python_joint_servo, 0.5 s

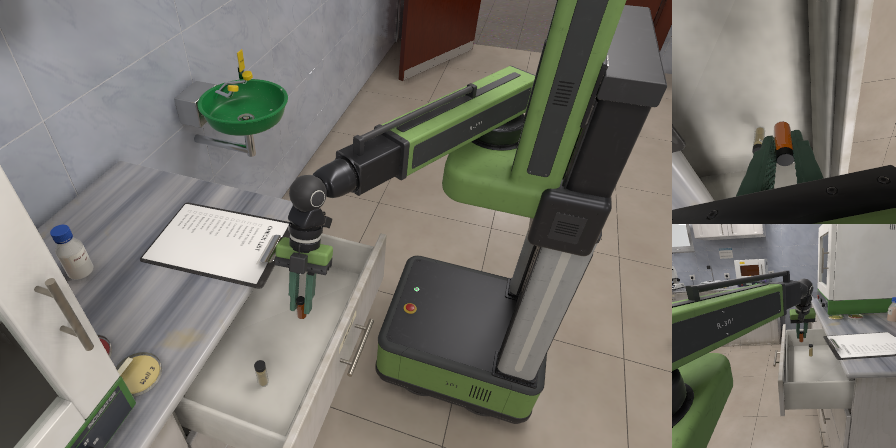R joints -60 93 12 -74 -37, 352 618 178, -3 35 -94, -100 -9 0, 21. Torso joints 636. Camera 25 1224 1032, 27 -69 -67, -93 -36 -2
arm.servo_j([-1.040, 0.093, 0.213, -1.284, -0.651])
arm.gripper.move(0.021)
torso.move(0.636)

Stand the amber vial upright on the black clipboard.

arm.servo_j([-1.044, 0.098, 0.200, -1.298, -0.644])
arm.gripper.move(0.014)
torso.move(0.693)
